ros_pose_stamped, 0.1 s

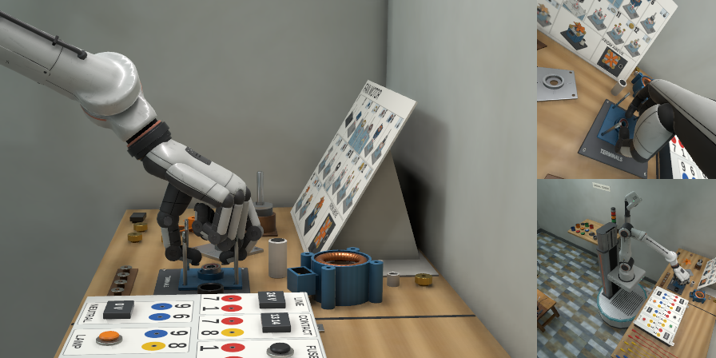R 548 140 33, 0 0 -100, 100 1 0, 13, tips 24 41 155, 26 87 157, 9 64 89, -14 62 79, -31 59 72. Base. Camera 672 -1046 390, -4 98 -19, 100 4 0
pose: {position: {x: 0.5477, y: 0.1399, z: 0.0327}, orientation: {x: 0.702, y: 0.712, z: 0.003, w: 0.000}}
gripper: {position: 0.0131}
thumb: {thumb_x: 0.0243, thumb_y: 0.0413, thumb_z: 0.1553}
index: {index_x: 0.0256, index_y: 0.0870, index_z: 0.1567}
middle: {middle_x: 0.0091, middle_y: 0.0643, middle_z: 0.0892}
ring: {ring_x: -0.0141, ring_y: 0.0616, ring_z: 0.0790}
little: {little_x: -0.0314, little_y: 0.0593, little_z: 0.0719}
base: {forward: 0.0000, left: 0.0000, turn_left: 0.000}

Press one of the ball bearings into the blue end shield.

pose: {position: {x: 0.5467, y: 0.1399, z: 0.0332}, orientation: {x: 0.702, y: 0.713, z: 0.000, w: -0.003}}
gripper: {position: 0.0130}
thumb: {thumb_x: 0.0242, thumb_y: 0.0417, thumb_z: 0.1552}
index: {index_x: 0.0256, index_y: 0.0871, index_z: 0.1567}
middle: {middle_x: 0.0092, middle_y: 0.0643, middle_z: 0.0892}
ring: {ring_x: -0.0143, ring_y: 0.0620, ring_z: 0.0786}
little: {little_x: -0.0304, little_y: 0.0593, little_z: 0.0726}
base: {forward: 0.0000, left: -0.0002, turn_left: 0.000}
